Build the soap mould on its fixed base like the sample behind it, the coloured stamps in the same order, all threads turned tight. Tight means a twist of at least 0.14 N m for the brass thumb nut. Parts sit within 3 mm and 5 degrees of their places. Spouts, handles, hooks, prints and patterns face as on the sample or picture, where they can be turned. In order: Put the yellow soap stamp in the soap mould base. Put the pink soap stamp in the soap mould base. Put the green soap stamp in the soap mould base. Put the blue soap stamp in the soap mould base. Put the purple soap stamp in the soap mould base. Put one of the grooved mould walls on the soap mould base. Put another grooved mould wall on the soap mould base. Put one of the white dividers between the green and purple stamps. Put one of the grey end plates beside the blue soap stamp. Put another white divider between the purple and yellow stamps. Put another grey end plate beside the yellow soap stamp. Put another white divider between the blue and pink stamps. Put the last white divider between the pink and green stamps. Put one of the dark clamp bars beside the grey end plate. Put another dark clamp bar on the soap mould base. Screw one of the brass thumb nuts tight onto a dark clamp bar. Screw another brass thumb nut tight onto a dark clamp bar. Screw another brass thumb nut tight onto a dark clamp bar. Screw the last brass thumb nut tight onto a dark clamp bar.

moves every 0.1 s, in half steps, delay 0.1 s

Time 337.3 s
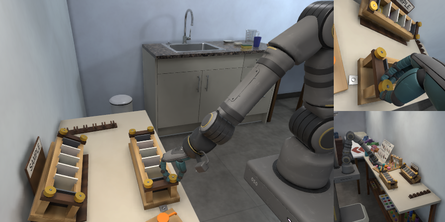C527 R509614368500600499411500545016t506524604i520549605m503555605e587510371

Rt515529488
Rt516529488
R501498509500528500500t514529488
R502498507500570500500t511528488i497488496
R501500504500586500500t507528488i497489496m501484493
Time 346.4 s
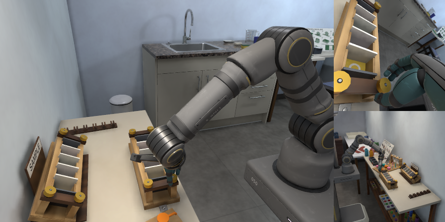C527 R509614369500600501533499594031t512518605i520561605m506561605e564522364

Rt500505500i500495500m500495500
Rt500504500i500495500m500495500
Rt500504500i500495500m500495500
Rt500499500i500495500m500495500
Rt501507498i500497499m500497499
Rt502520493i499492497m499492496
Rt504532487i498486495m499487494
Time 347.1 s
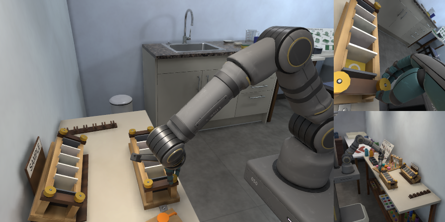C527 R509614369500600501533499594020t513522604i520555605m506555605e564522364

Rt504532486i498485494m499486493
Rt503529488i498485495m499486494
Rt501522492i498489496m499489495
hold
Rm500489496
hold
hold
hold
Rt503522492
hold
Rt502522492
hold
hold
Rt501522492
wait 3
R500500500500546500500
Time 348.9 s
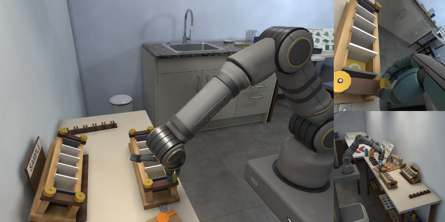C527 R509614369500600501533499594019t514523604i520555605m505555605e564522364

R500500500500590500500
R500500500498626499500e440550538
R500500500498638499500e442552569
R502500501498640499500e451552604
R500500500500634500500e466550620
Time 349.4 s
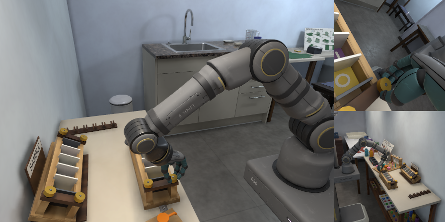C527 R510614369500600500590500543016t506525603i520555605m505553605e554531373

R497498503500596500500e483536598
R495496507500554500500
hold
hold
hold
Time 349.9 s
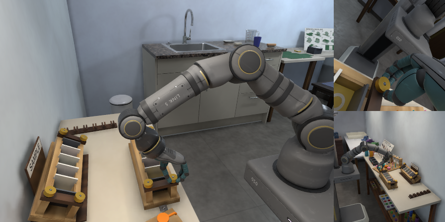C527 R510614368501600500600499501011t503529602i520554605m505552604e551536385

hold
R498498506499544502500e505514551
R498498506499580502500
R497496508499580502500
Rt517514496m500495498
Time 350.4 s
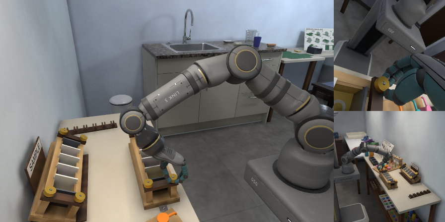C527 R510614368501600499595499470007t502532601i520554605m505549603e553538394

R499496510502518501500t517512496m500496498
Rt517510497
Rt517510497
R500498513t517509497m500498499
Rt509505499i499495498e502504511
Rt499500500i501500500m500501500
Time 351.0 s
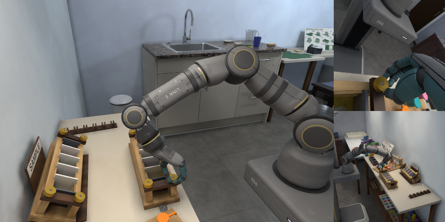C527 R509614367501600500593499463006t504532601i520554605m505548603e553539397

R499496515t499499500i500501500
Rt501498500i500501500m500502500
Rt503498500i500502500m500501500
Rt503498500i500502500m500501499
R501492504t507488502i500509500m500508500e503502510
